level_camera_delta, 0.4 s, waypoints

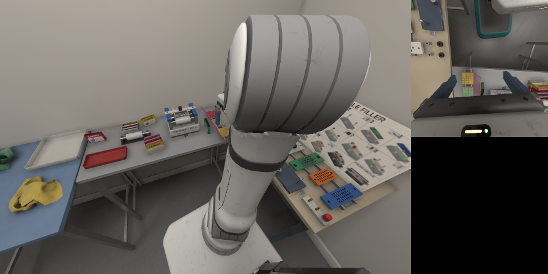R 106 390 488, 0 100 0, -88 0 -47, 110. Camera 634, 0 72 69, 100 0 0

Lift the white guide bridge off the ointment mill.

R494502506500500500460
